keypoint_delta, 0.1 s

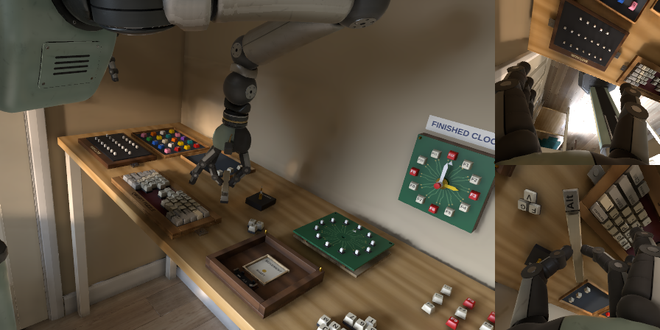R -7 403 842, -4 100 0, -100 -4 -1, 10, tips 0 -16 144, 23 80 144, 0 12 146, -23 84 143. L -434 235 1157, 0 100 0, 87 0 -49, 126, tips 0 76 145, 23 -74 147, 0 -74 147, -23 -74 147. Base. Camera 1317, 5 39 92, 99 -12 0

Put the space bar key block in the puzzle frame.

R443500501490499501511500493t500508497i500499501m500489495r500505497 L500501500499499500499499500 B500500500
